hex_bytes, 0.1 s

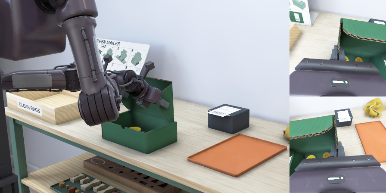R 52 480 1593, 62 57 54, 65 0 -76, 3. L -96 480 1740, 53 57 63, 76 0 -64, 3. Base. Camera 631, -1 27 96, 100 4 0

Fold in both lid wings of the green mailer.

7B78047E18018D1824F8A7BC7F57E48038CF7DCF89800800800
